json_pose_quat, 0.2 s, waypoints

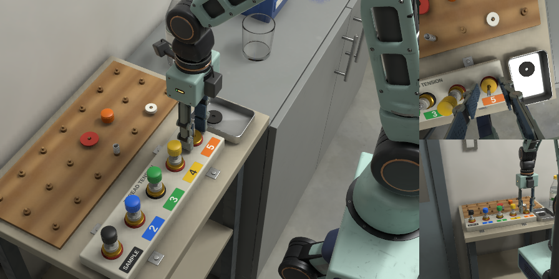R 419 -55 58, 1 0 -100, -13 -99 0, 44. Camera 115 690 961, 22 -62 -76, -94 -35 1
{"arm": {"position": [0.419, -0.055, 0.058], "rotation": [0.001, 0.998, -0.066, 0.004], "gripper": 0.044}}

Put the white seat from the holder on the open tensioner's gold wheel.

{"arm": {"position": [0.419, -0.055, 0.061], "rotation": [0.001, 0.998, -0.066, 0.005]}}
